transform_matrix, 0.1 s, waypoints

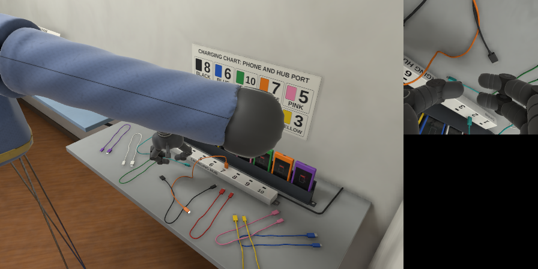R 589 -206 951, 27 22 -94, -74 67 -6, 18, tips 0 -21 158, 15 20 160, -15 20 160. Base. Camera 39 -950 1661, 58 61 -54, 73 -69 1
matrix: -0.616 -0.739 0.274 0.589 -0.707 0.672 0.221 -0.206 -0.347 -0.057 -0.936 0.951; gripper: 0.018; thumb: 0.000 -0.021 0.158; index: 0.015 0.020 0.160; middle: -0.015 0.020 0.160
base: 0.000 0.000 0.000

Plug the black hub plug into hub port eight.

matrix: -0.160 -0.980 0.121 0.570 -0.973 0.177 0.148 -0.184 -0.166 -0.094 -0.982 0.943; gripper: 0.019; thumb: 0.000 -0.022 0.159
base: 0.000 0.000 0.001
